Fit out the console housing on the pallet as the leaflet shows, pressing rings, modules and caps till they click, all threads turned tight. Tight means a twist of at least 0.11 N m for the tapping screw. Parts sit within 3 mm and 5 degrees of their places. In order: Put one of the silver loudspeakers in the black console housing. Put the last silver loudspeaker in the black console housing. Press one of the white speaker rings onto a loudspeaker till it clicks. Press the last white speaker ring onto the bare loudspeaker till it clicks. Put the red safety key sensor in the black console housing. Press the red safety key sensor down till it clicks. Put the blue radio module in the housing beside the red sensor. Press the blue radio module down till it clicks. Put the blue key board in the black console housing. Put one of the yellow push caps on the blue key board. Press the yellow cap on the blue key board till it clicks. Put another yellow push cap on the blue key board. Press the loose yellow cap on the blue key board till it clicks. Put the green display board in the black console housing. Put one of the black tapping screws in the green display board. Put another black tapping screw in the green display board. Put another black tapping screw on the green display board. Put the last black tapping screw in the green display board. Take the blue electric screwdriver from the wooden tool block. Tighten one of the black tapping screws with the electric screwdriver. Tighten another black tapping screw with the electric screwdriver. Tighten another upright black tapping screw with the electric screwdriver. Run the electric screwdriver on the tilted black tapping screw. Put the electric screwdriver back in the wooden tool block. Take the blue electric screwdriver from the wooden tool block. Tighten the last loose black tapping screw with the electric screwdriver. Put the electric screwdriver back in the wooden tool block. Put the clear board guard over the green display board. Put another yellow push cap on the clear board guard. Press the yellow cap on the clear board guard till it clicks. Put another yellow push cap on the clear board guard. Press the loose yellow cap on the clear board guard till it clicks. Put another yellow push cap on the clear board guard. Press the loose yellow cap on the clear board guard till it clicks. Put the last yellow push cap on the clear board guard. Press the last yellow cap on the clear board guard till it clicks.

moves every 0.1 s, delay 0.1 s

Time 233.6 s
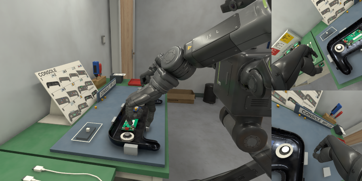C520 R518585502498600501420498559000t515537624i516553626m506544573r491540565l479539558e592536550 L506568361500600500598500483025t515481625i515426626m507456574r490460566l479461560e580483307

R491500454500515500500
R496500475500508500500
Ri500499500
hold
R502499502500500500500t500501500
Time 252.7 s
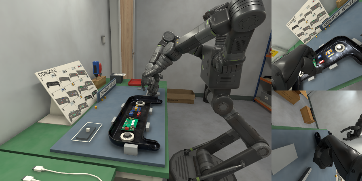C520 R529601507468590469539482410000t517536607i519553609m507544571r490540563l479540557e567507585 L521568449500600500598500482025t515481625i515426626m507456574r490460566l479461560e595483395

R498498506495516489500e502507513
R497498506495515489500e503506514
R498499506496515489500
R498498506496515489500
R499498506495516489500
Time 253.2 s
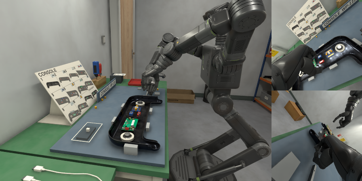C520 R528601509478593469509471405000t517536607i519553609m507544571r490540563l479540557e568510592 L521568449500600500598500482025t515481625i515426626m507456574r490460566l479461560e595483395

R498498507495516489500
R498498507495516489500
R498498507495516489500
R498498506495516489500
R498498506495515489500
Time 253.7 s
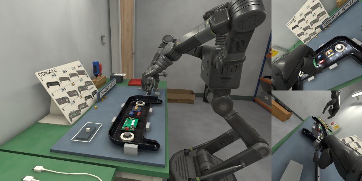C520 R527600512487593466476464410000t517536607i519553609m507544571r490540563l479540557e571514599 L521568449500600500598500482025t515481625i515426626m507456574r490460566l479461560e595483395

R499499506495515488500
R498499507495516489500
R498498507495516489500
R498498507495516489500
R498498507495516489500
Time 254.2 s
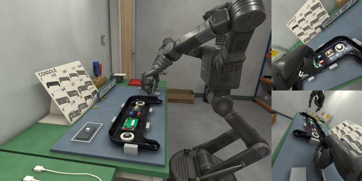C520 R526600515496592461446465424000t517536607i519553609m507544571r490540563l479540557e573520606 L521568449500600500598500482025t515481625i515426626m507456574r490460566l479461560e595483395

R498499507495516489500
R499499507495515489500
R499498507495515489500
R498498507495516489500
R498499507495516489500
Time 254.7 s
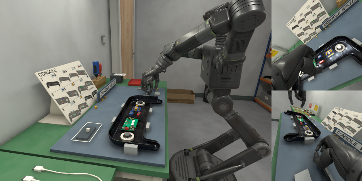C520 R525600518502588453422472444000t517536607i519553609m507544571r490540563l479540557e579532615 L521568449500600500598500482025t515481625i515426626m507456574r490460566l479461560e595483395

R498499507495516489500
R498499507495515489500
R499499506495515489500
R499499507495516489500
R499499506496516489500
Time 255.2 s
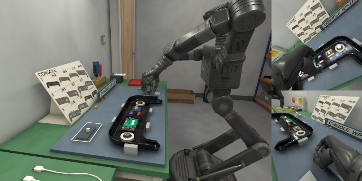C520 R524599521505583445406486470000t517536607i519553609m507544571r490540563l479540557e584545620 L521568449500600500598500482025t515481625i515426626m507456574r490460566l479461560e595483395

R499499506496515489500
R499501505496511492500
R499503504497508494500
R500503502
hold
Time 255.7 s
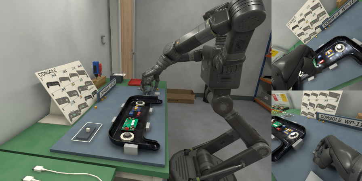C520 R523600523505579439400499491000t517536607i519553609m507544571r490540563l479540557e586550621 L521568449500600500598500482025t515481625i515426626m507456574r490460566l479461560e595483395

hold
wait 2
L499502506499502503500t500495500i500506500
L497505513498505507500
L495509521498508511500t500495500i500506500
L492512526498510515500t500495500i500506500
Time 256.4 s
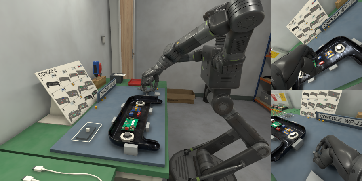C520 R523600523505579439400500491000t517536607i519553609m507544571r490540563l479540557e586550621 L520569451496600499598504479019t515477625i515430626m507456574r490460566l479461560e593484395

L491514528498511516500t500495500
L491514529497512517500t500498499i500503499
L491513528497512517500t500492498i501509498m500500499r500500499l500500499
R501499501 L492513528497512517500t500499500i499500500m499500500r500499500l501500500
L491513528498512517500i500498501l501500500
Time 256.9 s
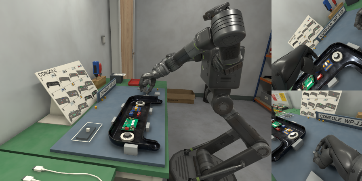C520 R523600523505579439400500491000t517536607i519553609m507544571r490540563l479540557e586550621 L515576464470595498588527461009t515471624i516438625m507456574r490460566l479461560e580497393

L491513529498512517500m500500501r500500501
L491514529497512517500
L491514528497512517500
L491514527497512517500e472517523
L492513526498511517500e473513526
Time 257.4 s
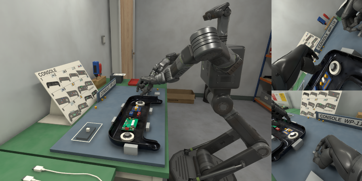C520 R523600523505579439400500491000t517536607i519553609m507544571r490540563l479540557e586550621 L509583478444583502567547443010t515471624i516436626m506456575r490460566l479461560e565510399

L494510522498509513500
L497507516499506509500
L498502508500504505500
L500500503500502502500
L501499500
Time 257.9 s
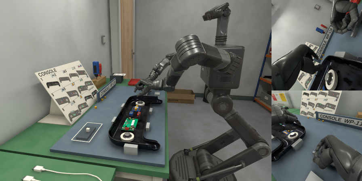C520 R523600523505579439400500491000t517536607i519553609m507544571r490540563l479540557e586551621 L505588488430571508549556433010t515471624i516436626m506456575r490460566l479461560e556516407

hold
hold
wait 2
L501498499
hold
hold
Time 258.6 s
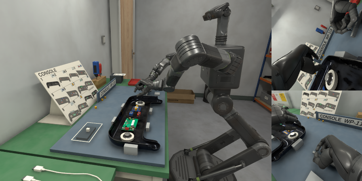C520 R523600523505579439400500491000t517536607i519553609m507544571r490540563l479540557e586551621 L505588488430570509548557433010t515471624i516436626m506456575r490460566l479461560e556516407

hold
R501500500
R501501500
hold
R501500500
R501500500
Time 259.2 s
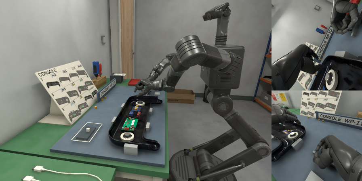C520 R523601523505579439400500491000t517536607i519553609m507544571r490540563l479540557e586551621 L505588488430570509548556433010t515471624i516436626m506456575r490460566l479461560e556516407

hold
R501501500
hold
R501501500
hold
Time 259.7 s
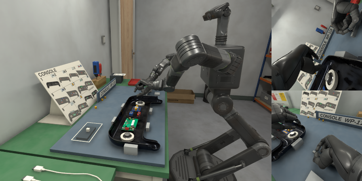C520 R523602523505579439400500491000t517536607i519553609m507544571r490540563l479540557e586551621 L505588488430570509548556433010t515471624i516436626m506456575r490460566l479461560e556516407

R501500500
hold
hold
hold
hold
hold
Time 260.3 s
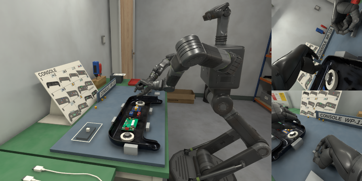C520 R523602523505579439400500491000t517536607i519553609m507544571r490540563l479540557e586552621 L505588488430570509548556433010t515471624i516436626m506456575r490460566l479461560e556516407

R501500500
R500500500
R500501500
hold
hold
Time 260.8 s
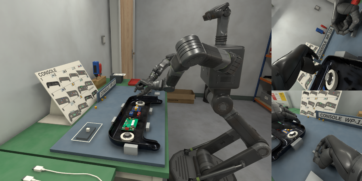C520 R523603522505579439400500491000t517536607i519553609m507544571r490540563l479540557e586552621 L505588488430570509548556433010t515471624i516436626m506456575r490460566l479461560e556516407

hold
hold
R501499501
hold
R502499502
hold
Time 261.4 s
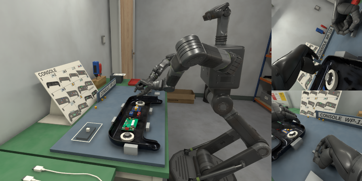C520 R523603523505579439400500491000t517536607i519553609m507544571r490540563l479540557e586552621 L505588488430570509548556433010t515471624i516436626m506456575r490460566l479461560e556516407

Rt500502499
R501499501
hold
hold
Ri500498499
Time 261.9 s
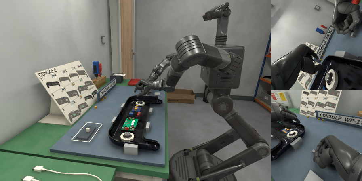C520 R523603523505579439400500491000t518538606i519551608m507544571r490540563l479540557e586552621 L505588488430570509548556433010t515471624i516436626m506456575r490460566l479461560e556516407

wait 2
R501498500i500501500
R501496500t500497500i499505500m500500502r500500502l500500501
R501493500t500495500i499509500m499499503l500500502
R501490500t500495500i499508500m499500503r500500502
R501489500r500500502
R501489500m500500501l500500501
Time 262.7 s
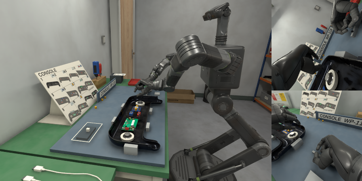C520 R523601523505579439400499491002t517534606i518559608m506543573r490540565l478539558e586551621 L505588488430570509548556433010t515471624i516436626m506456575r490460566l479461560e556516407

R501492501i500501500
R501495500
hold
hold
hold
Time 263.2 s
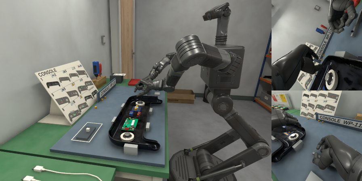C520 R523598523505579439400500491004t517533606i518561608m506543574r490540566l478539559e586549622 L505588488430570509548556433010t515471624i516436626m506456575r490460566l479461560e556516407

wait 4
R503492506501501500500t500496500i499504500 L501490500
R506485514503501500500t499490502i498510500 L501481500
R512480529507503500500t499487502i498513500 L501477500
R516480541511504500500i499509500 L502480501
R518480549512505499500t500495499 L502487501
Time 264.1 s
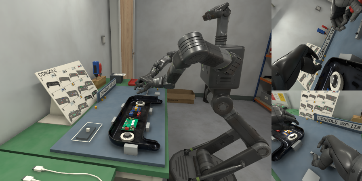C520 R525593529504582442400500493018t517524607i517570608m506543574r490540566l478539559e589545625 L505582488430570509548557433010t515471624i516436626m506456575r490460566l479461560e559512406

R518481550512505499500
R518481550513505499500e533476522
R518481549513504499500e532478517
R518481549513504499500
R518481549513505499500
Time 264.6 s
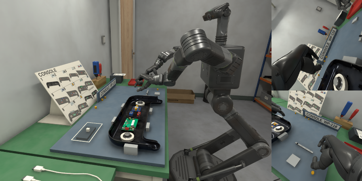C520 R534584556501593462400502502025t517519607i516574608m506543574r490540566l478539559e609532638 L505579488430570509548556433010t515471624i516436626m506456575r490460566l479461560e560510405

R519481548513505499500 L501499500
R518480549513505499500
R518481549513505499500
R518482548512505499500
R517482547512504499500
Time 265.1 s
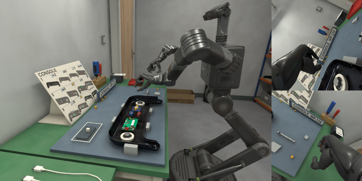C520 R542576579499598481401501511025t517519606i516574608m506543574r490540566l478539559e623529643 L505579488430570509548556433010t515471624i516436626m506456575r490460566l479461560e560510405

R516482545512504499500
R513486536510504499500
R509490525507503500500
R505495513
hold
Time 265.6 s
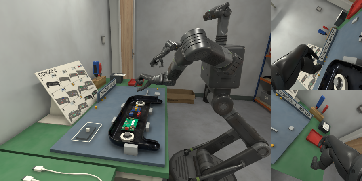C520 R549568600500600498402500518025t517519606i516574608m506543574r490540566l478539559e636530644 L505579488429570509548557433010t515471624i516436626m506456575r490460566l479461560e560510405

hold
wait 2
R500499499
R499499499
hold
R500499499
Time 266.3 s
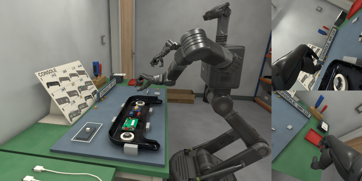C520 R550568601500600500402500518025t517519606i516574608m506543574r490540566l478539559e637530645 L505579488430570509548556433010t515471624i516436626m506456575r490460566l479461560e560510405

hold
hold
B500497500
B500487500
B500474501
R501501504500500500500 B501462502
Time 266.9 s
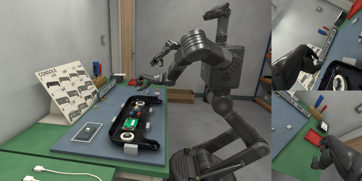C520 R550568603500600500402500518025t517519606i516574608m506543574r490540566l478539559e637530647 L506580490430570509548557433010t515471624i516436626m506456575r490460566l479461560e560510407

B501452502
B501446501
B501445501
B501447502
B501453502
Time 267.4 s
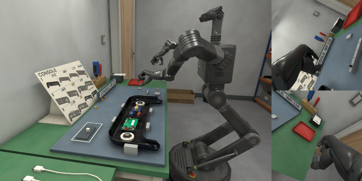C520 R554568631500600500402500518025t517519606i516574608m506543574r490540566l478539559e640530672 L510579518429570508549556433010t515471624i516436626m506456575r490460566l479461560e564510432

B500462501
B500474501
B500488501
hold
hold
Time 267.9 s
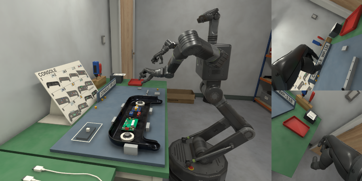C520 R556568645500600500401500517025t517519606i516574608m506543574r490540566l478539559e641530689 L513579532429570508549556434010t515471624i516436626m506456575r490460566l479461560e568511448

hold
hold
hold
hold
hold
